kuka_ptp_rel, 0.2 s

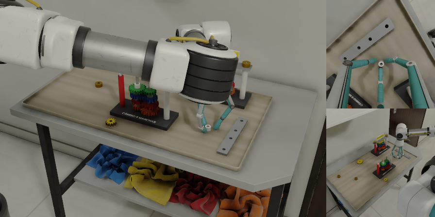R joints 73 69 -85 105 78 -77 -80, 539 -423 18, 0 0 -100, -47 88 0, 29, tips 0 -21 199, 18 11 199, -18 10 199. Torso joints 290. Base. Camera -379 -822 739, 71 43 -55, 52 -85 0

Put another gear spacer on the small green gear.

PTP_REL {A1 0.00, A2 -0.02, A3 0.00, A4 -0.05, A5 0.02, A6 0.01, A7 -0.03}
GRIP(21.0)
SET_thumb({thumb_x 0.0, thumb_y 4.1, thumb_z 0.0})
SET_index({index_x -4.3, index_y -3.1, index_z 0.0})
SET_middle({middle_x 4.1, middle_y -2.0, middle_z 0.1})
